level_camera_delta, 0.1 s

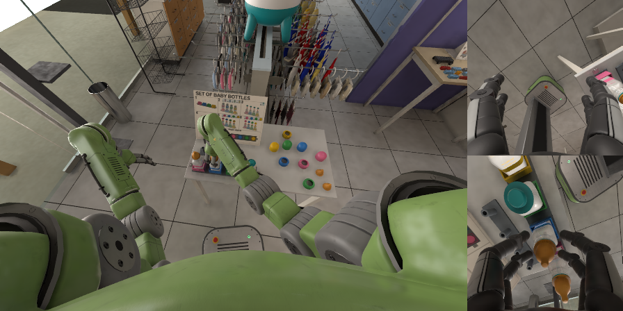R -86 698 387, 0 100 0, -50 0 -87, 47, tips 19 -32 147, 18 31 147, -18 30 146, -18 -30 145. L -424 629 277, 0 100 0, 69 0 72, 126, tips 18 74 147, 18 -74 147, -18 -74 147, -18 74 147. Base. Camera 845, 0 87 50, 100 0 0

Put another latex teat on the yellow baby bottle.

R500499500500500500502t500499500i500502500m500503501r500497501 L500500500 B500500500
